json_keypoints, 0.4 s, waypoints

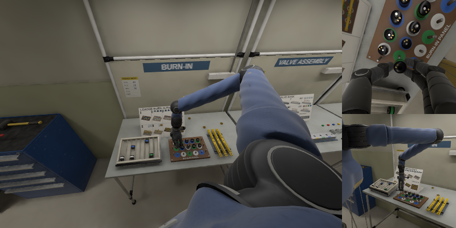R 561 -427 95, -1 1 -100, -99 13 1, 24, tips 0 -24 176, 15 23 178, -15 23 178. Base. Camera 124 -60 891, 62 -45 -64, -59 -81 0
{"arm": {"points": [562.3, -427.7, 214.7, 582.7, -429.8, 94.5, 539.3, -424.2, 95.0], "thumb": [0.0, -23.6, 176.1], "index": [15.2, 22.7, 177.7], "middle": [-15.2, 22.6, 177.9]}, "base": [0.0, 0.0, 0.000]}

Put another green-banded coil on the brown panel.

{"arm": {"points": [561.8, -434.7, 195.6, 575.1, -436.0, 75.4, 546.2, -433.1, 75.7], "thumb": [0.0, -15.5, 173.6], "index": [15.2, 16.5, 176.3], "middle": [-15.2, 16.0, 176.1]}, "base": [0.0, 0.0, -0.001]}
